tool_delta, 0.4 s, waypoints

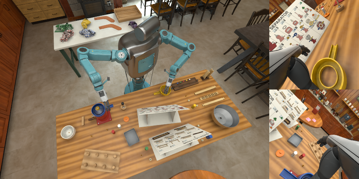R -236 895 399, 0 100 0, 33 0 -94, 96, tips 15 -27 114, 21 121 115, 4 122 116. L 323 1146 673, 0 100 0, 32 0 95, 96, tips 15 34 109, 21 -128 109, 4 -126 112. Base. Camera 1233, -1 87 49, 100 2 0

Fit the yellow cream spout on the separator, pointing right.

Rt500500500i500500500m500500499 L500500505t501498502i500503502m500500501
